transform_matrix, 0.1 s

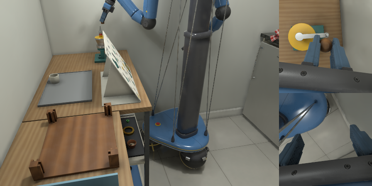R 142 -216 723, 10 0 -100, 76 -64 8, 94. L 383 448 1121, 26 39 -88, 84 -55 0, 24. Base. Camera -1151 990 1420, 77 -42 -49, -48 -87 -2
right matrix: 0.636 0.765 0.100 0.142 0.769 -0.640 0.001 -0.216 0.065 0.076 -0.995 0.723; gripper: 0.094
left matrix: 0.484 0.836 0.257 0.383 0.738 -0.548 0.393 0.448 0.469 0.000 -0.883 1.121; gripper: 0.024
base: 0.000 0.000 0.000

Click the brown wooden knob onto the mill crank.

right matrix: 0.636 0.765 0.099 0.143 0.769 -0.640 0.001 -0.215 0.064 0.075 -0.995 0.723
left matrix: 0.484 0.837 0.256 0.383 0.740 -0.548 0.391 0.449 0.467 0.001 -0.884 1.120; gripper: 0.000
